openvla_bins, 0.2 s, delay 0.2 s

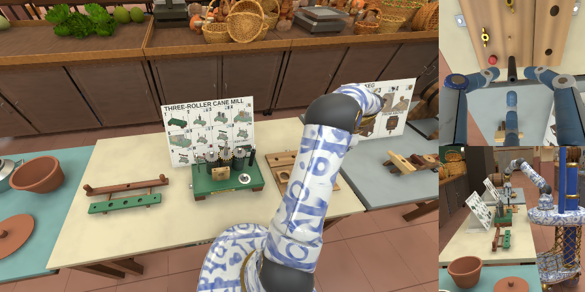R 477 35 747, 4 65 76, 43 -69 58, 42, tips 0 -29 146, 25 14 147, -25 14 146. Base. Head -5 48. Camera 722, 0 -67 -74

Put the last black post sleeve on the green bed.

128 129 129 128 128 129 75 128 128 128 128 128 128 128 128 128 128 128 128 128 128
